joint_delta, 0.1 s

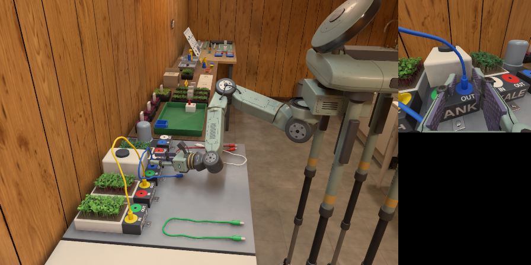R joints 29 106 -115 123 -163 98 123, 813 107 81, 95 -26 -19, -27 -96 -2, 34. Torso joints 619. Base. Camera 560 1157 751, 7 -89 -45, -100 -9 2

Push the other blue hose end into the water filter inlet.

R511510544538552517486500 B500500500
